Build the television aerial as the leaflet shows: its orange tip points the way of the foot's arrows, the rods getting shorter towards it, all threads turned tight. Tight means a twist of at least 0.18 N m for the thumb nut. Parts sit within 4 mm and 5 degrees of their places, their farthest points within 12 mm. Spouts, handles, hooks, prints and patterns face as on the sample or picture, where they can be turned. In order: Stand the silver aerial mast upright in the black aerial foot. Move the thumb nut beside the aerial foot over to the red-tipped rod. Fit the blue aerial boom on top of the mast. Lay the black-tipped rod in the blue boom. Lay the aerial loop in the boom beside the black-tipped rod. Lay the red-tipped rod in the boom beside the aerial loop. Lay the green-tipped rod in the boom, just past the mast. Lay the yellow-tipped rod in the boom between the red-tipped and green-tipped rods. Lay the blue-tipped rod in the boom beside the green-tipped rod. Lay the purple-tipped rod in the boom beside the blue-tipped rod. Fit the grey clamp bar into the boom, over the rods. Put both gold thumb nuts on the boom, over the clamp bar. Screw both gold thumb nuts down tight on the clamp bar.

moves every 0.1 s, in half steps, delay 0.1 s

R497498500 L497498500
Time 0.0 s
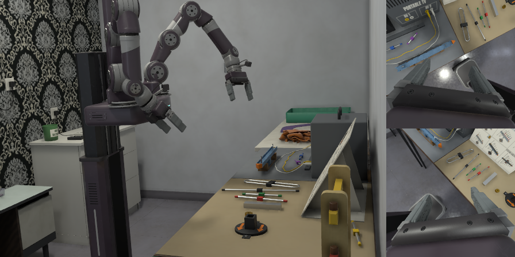C509 R480567669560574531559486421094e443455653 L553554771516591461416492447094e499449784

B502504500
B508515500
B515529500
B520540501
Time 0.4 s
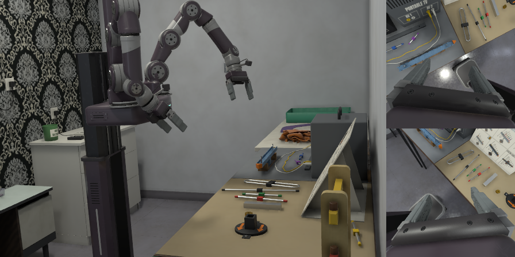C509 R483567672560573532559486420094e448455658 L556553775516591462416493447094e504449790

B523547501
B524548500
L500498497 B522543500
B517533501
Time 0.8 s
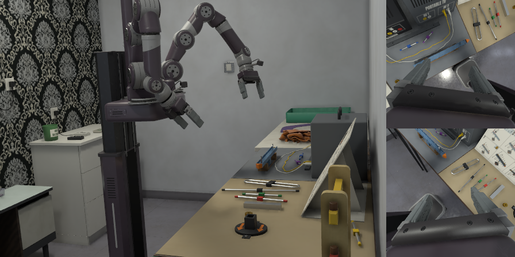C509 R500567692559574531559486421094e463455675 L573554794515591461416491447094e519449806

B510520501
R491500491
hold
hold
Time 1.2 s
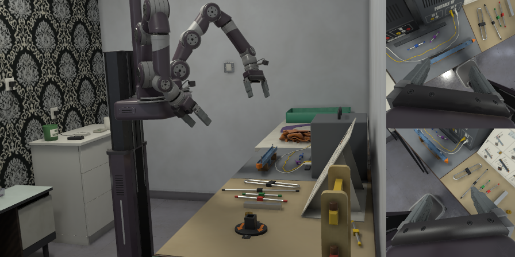C509 R503567695560574531559486421094e467455679 L576553798516591461416492447094e522448810

hold
hold
hold
hold
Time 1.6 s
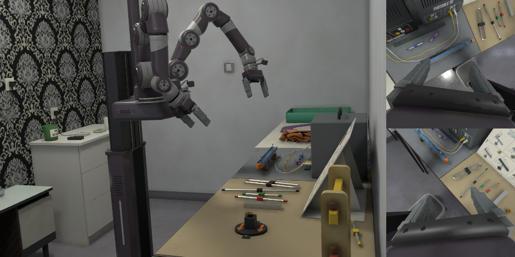C509 R504567695560574531559486421094e467455679 L576554798515591461416492447094e522449810

hold
hold
hold
R499502502 L499502502
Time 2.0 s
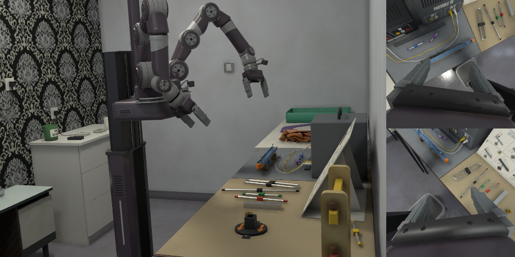C509 R503567695560574532559486421094e467455679 L576553797516591461416492447094e522449811

R499512502e500514500 L499514502e500514500
R500528500e499530502 L500528500e500532500
R498544499e501544498 L498542499e500542500
R498552499e503552492 L497550500e504546501
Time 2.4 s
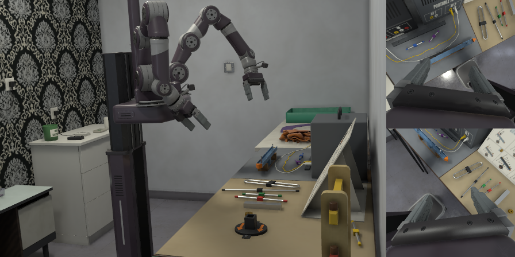C509 R504573695560574532559486421094e467461679 L576560798516591461416492447094e523455811

R498548499e502550494 L497548500e504546501
R499542502e500544500 L498542499e500542500
R499536502e499538504 L498536499e498540499
R497524500e496526512 L499524502e491534499
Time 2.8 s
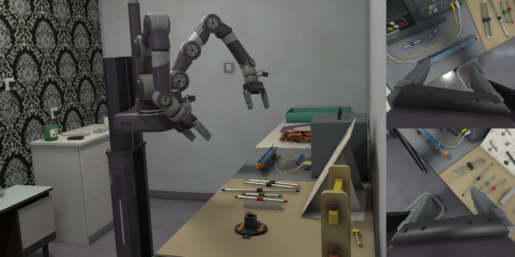C509 R504583695560574532559486421094e467471678 L576570797516591461416492447094e523464811

R497510500
L497500500
hold
hold
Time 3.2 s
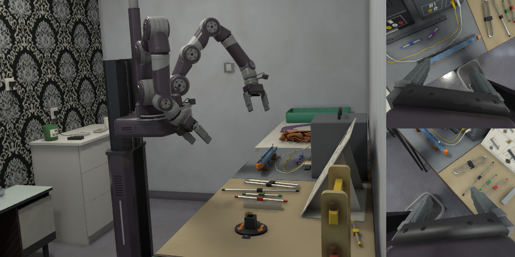C509 R503584695560574531559486421094e467473679 L576571798516591461416492447094e522466810

hold
R504504491500504500460
R512510479502510501460
R525520461502516504460
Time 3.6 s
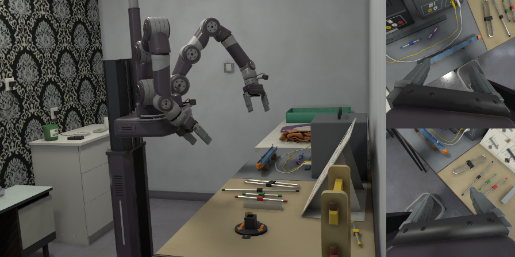C509 R505585693560574530557487419059e468474678 L576571798516591461416492447094e522466810

R536528445501524506482
R548534428502532504500
R554538420502536504500
R557542415502538504500
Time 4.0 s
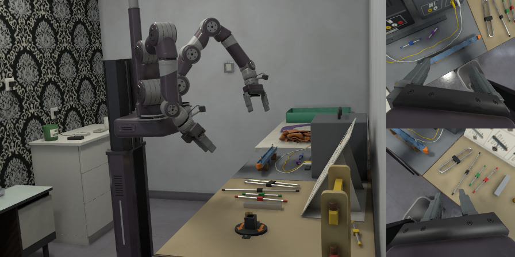C509 R515593679563576519539491408041e475480673 L576571798516591461416492447094e522466810

R557542413503538502500
R555542414503540502500
R555540414502540501500
R555540414503540500500
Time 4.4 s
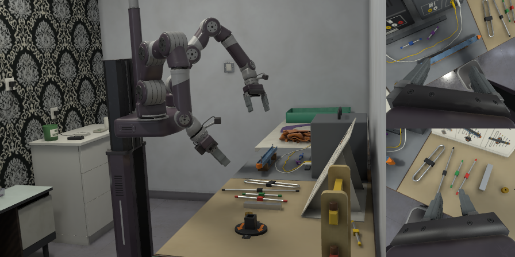C509 R528603660564577503512494401041e484490667 L576571797516591461416492447094e522466810

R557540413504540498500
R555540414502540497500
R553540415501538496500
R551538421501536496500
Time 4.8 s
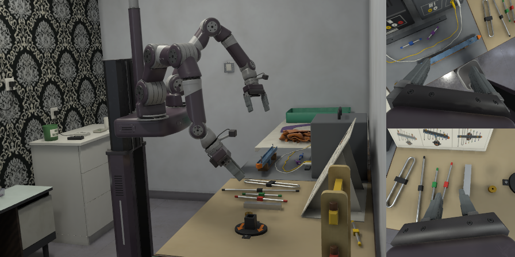C509 R541612642564576488484498401041e492502663 L576571797516591461416492447094e522466810

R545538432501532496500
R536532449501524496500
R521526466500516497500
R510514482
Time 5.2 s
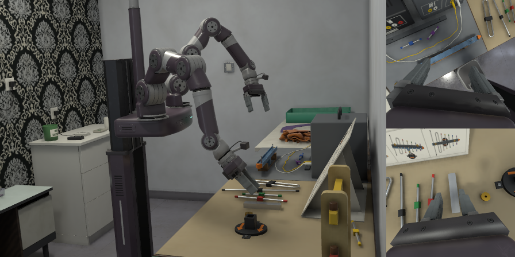C509 R549620631563575478467500406041e497511660 L576571797516591461416492447094e522466811

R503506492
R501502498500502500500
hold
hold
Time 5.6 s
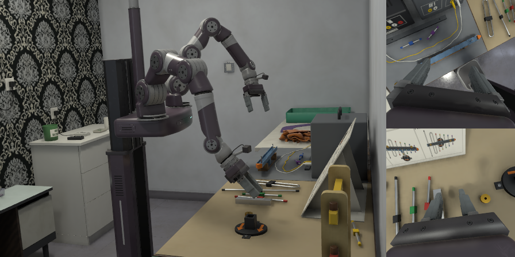C509 R550621630563575477465500406041e498513660 L576571797516591461416492447094e522466811

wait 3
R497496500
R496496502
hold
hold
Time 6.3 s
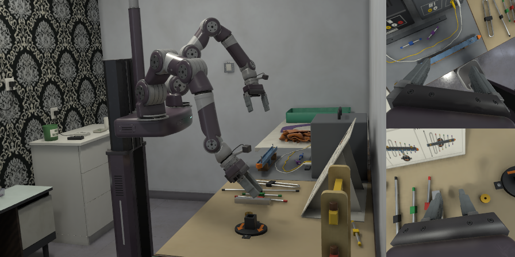C509 R549621630562575477465500406041e498513660 L576571797516591461416492447094e522466810

hold
R495494507500500500493
R490488518
R485486531
R480486542
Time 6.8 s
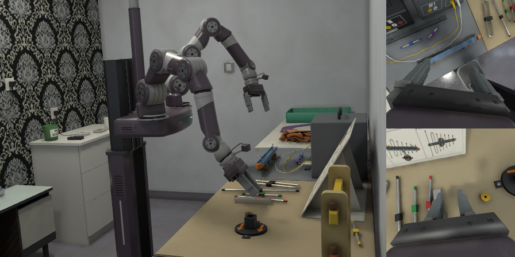C509 R548620632562575477465500406034e497510662 L576571797516591461416492447094e522466810

R477488547
R478494548
R482502539500498500500
R489506526
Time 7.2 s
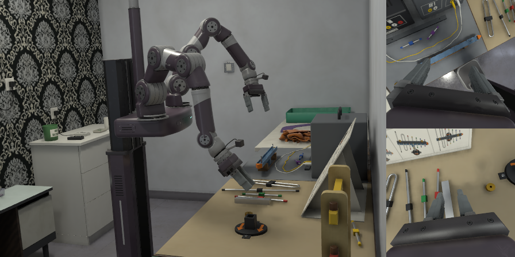C509 R544618642562575477465500406034e496508666 L576571798516591461416492447094e522466810

R494508515
R498506506
R499504502
hold
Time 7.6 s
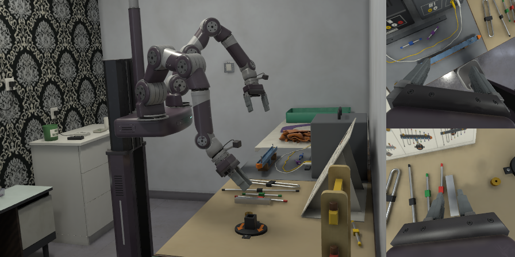C509 R543620645562575477466500406034e497509667 L576571797516591461416492447094e522466811

hold
hold
R501506498
R504516498
R507530497
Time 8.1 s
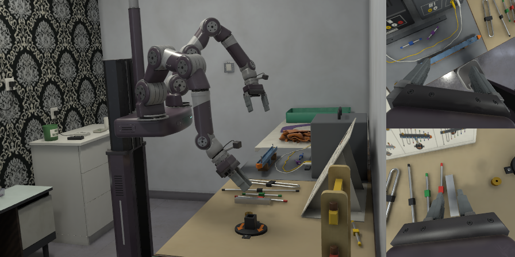C509 R543621645562575477466500406034e497511666 L576571798516591461416492447094e522466811

R507538497
R507536497
R507530497
R504518498500500500500
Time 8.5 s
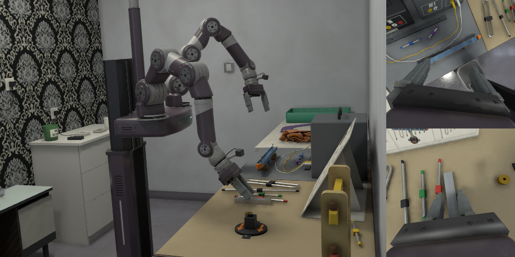C509 R545629644562575477466500406034e500519665 L576571797516591461416492447094e522466810

R500508500
hold
hold
R498498499500500500466
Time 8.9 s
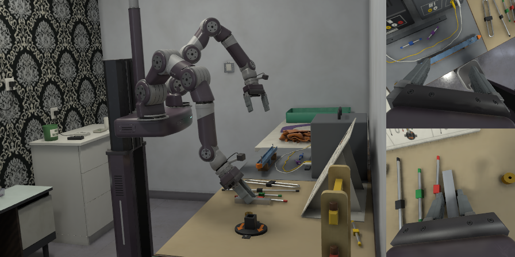C509 R545631644562575477466500406034e500520665 L576571797516591461416492447094e522466811

hold
hold
R499498502
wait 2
R497488500
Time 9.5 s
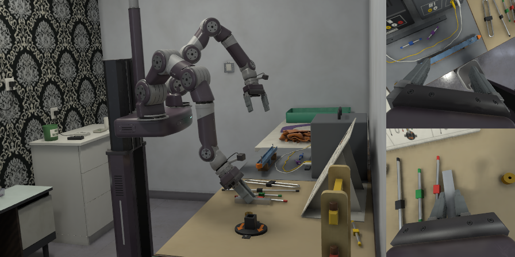C509 R546631644562575477466500406023e500520665 L576571797516591461416492447094e522466810

R497474500
R497458498497496500500
R499446492492490501500
R497452483485482504500
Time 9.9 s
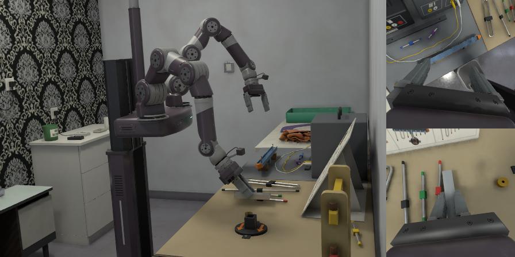C509 R545623643563575477469497405023e498512666 L576571797516591461416492447094e522466810

R496464475477472508500
R493476468470466511500e486486485
R493480465466462510500e485492482
R491484464466460510500
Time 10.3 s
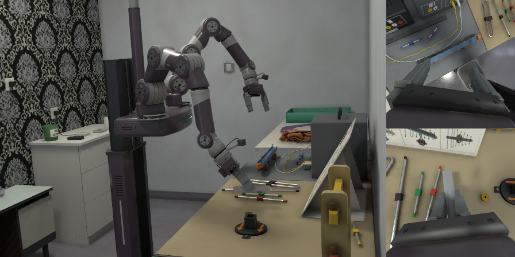C509 R544617636563574477493475403023e495508664 L576571797516591461416492447094e523466811

R492482463466460510500
R492482463466462510500
R493482465466462510500
R493482465466462510500
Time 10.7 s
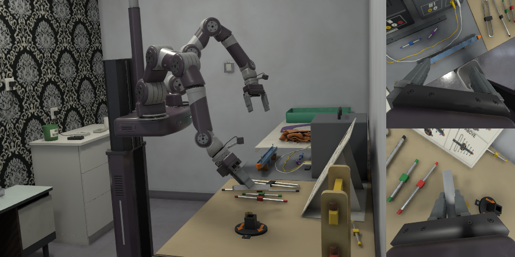C509 R543614628565573477524452416023e491507661 L576571797516591461416492447094e523466811

R491482464465462512500
R494482464465462512500
R494482464465462512500
R493482465465462512500
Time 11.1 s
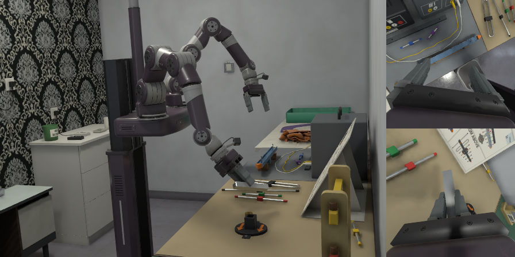C509 R542611620565572476550436442023e487506659 L576571797516591461416492447094e523466811

R491482464466464510500
R491482464466464510500
R491482464465462512500
R493482465465462512500
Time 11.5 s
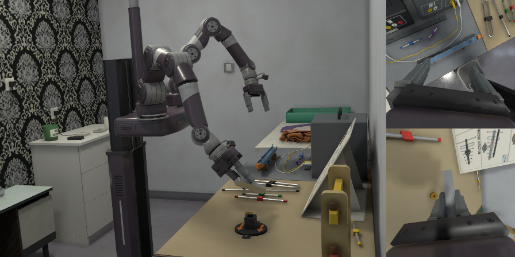C509 R540607612566571476567429477023e484506656 L576571797516591461416492447094e523466811

R493482465465464512500
R493482465465464512500
R493482465465462512500
R493482465465462512500
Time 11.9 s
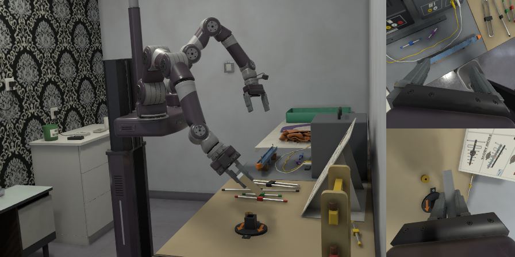C509 R539604605567570476574435516023e482507654 L576571797516591461416492447094e523466811

R493482465463464511500
R492484463462464512500
R491486464462464512500
R491490464465464512500
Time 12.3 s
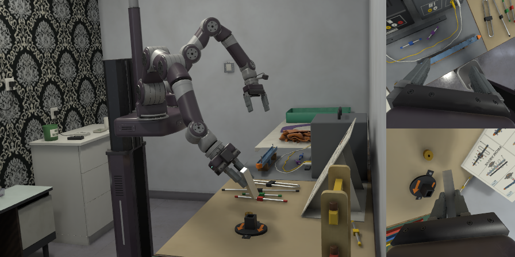C509 R538601597568569475569451553023e480509652 L576571797516591461416492447094e523466811

R492492463465466512500
R493494461462466512500
R492496463462464512500
R491498464463464511500
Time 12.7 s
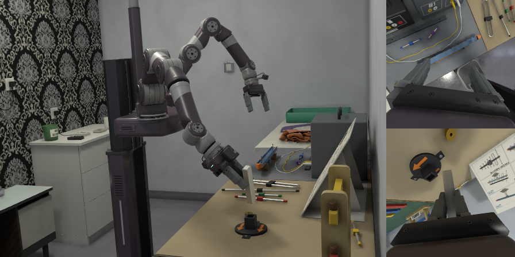C509 R537600588569568475554475580023e478513649 L576571797516591461416492447094e523466811

R491500464465466512500
R493504471470474511500
R495508479478482507500e499520484 Le500502500
R497508490488490504500
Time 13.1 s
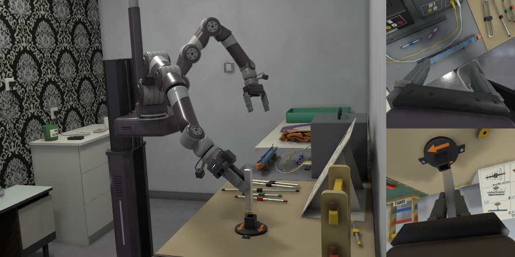C509 R536602581569567474537498593023e477518646 L576571797516591461416492447094e523466811

R497506498494496501500
R499502502
R499500502500500500500
hold
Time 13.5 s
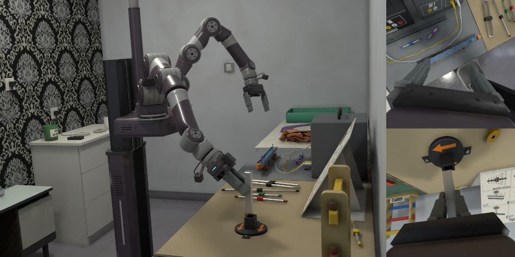C509 R536603581569567474535500594023e477520645 L576571797516591461416492447094e522466811

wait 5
R500498503
R499500504500500497500
R499504504
R499506504501498496500
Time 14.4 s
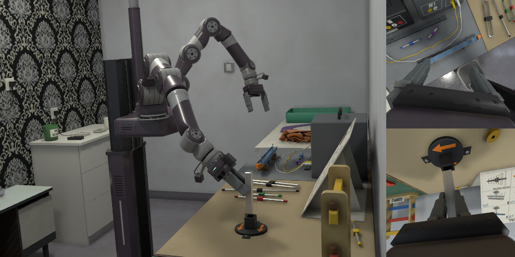C509 R536604581570567474535500594023e477521645 L576571797516591461416492447094e523466811

R500508503
R500508503
R499510502
R499510502
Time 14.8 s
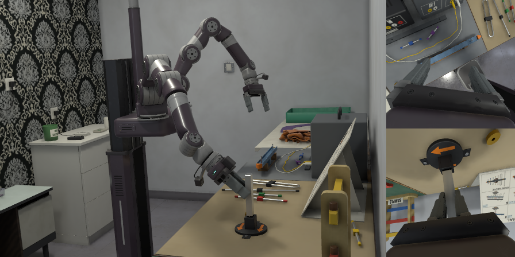C509 R536606581571566475534499594023e477523645 L576571797516591461416492447094e523466811

R499506502
hold
R499504502
hold
